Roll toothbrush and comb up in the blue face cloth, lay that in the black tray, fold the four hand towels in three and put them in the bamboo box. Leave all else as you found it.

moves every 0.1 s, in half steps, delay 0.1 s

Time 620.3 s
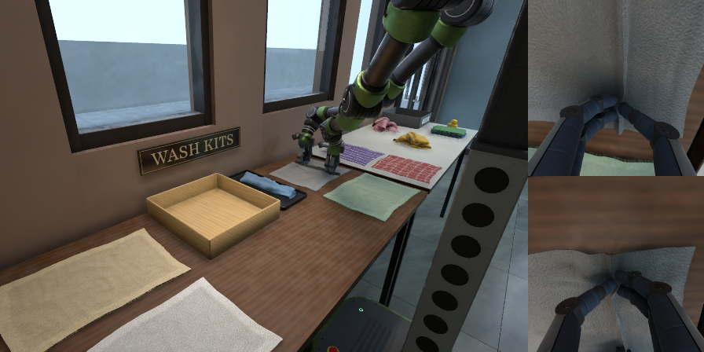C524 R554628593500600500564500577000t500492645i512506646m488507646e614537545 L584628567499600500564500577000t500511645i512494646m488496646e576532477

R501502498
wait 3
R499496495 L501500491
R497490493501502498500 L497492489
R493484489 L495486485499500497500
R489476487 L492478482
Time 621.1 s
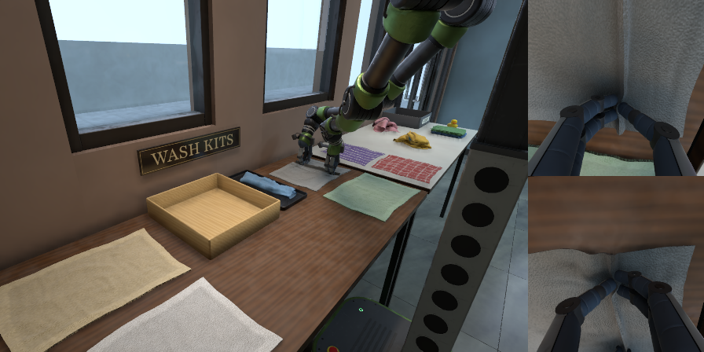C524 R553627593500600500564500577000t500492645i512506646m488507646e614538543 L584627567500600500564500577000t500511645i512494646m488496646e576534474

R487472483 L490474478
R486470480 L488472477
R483470478 L486472477
R481470477 L484472476
R480468479 L484472476
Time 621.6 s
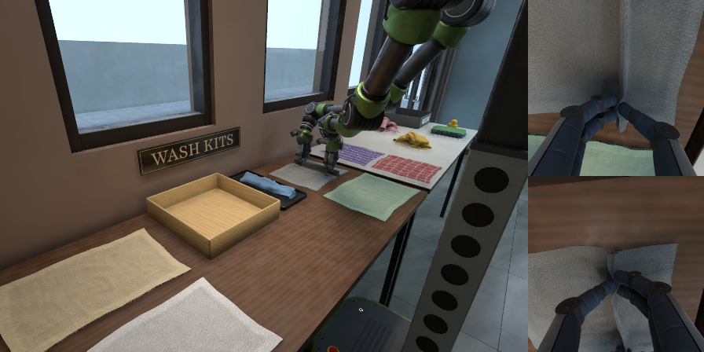C524 R551622589501600500565500576000t500492645i512506646m488507646e615540540 L581622563500600500564500577000t500511645i512494646m488496646e575539468

R480468479 L485472475
R481470477 L483472474
R482470475 L482472475
R479472476 L481474473
R478472475 L481474473
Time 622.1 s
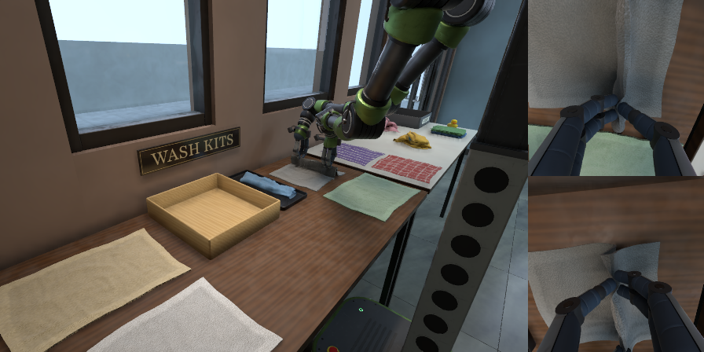C524 R547616585501600500565500576000t500492645i512506646m488507646e616542536 L577616559501600500564500577000t500511645i512494646m488496646e574544461

R478474475 L481476473
R478474475 L480476474
R478476475 L480478472
R477476472 L480478472
R477476472 L481478473
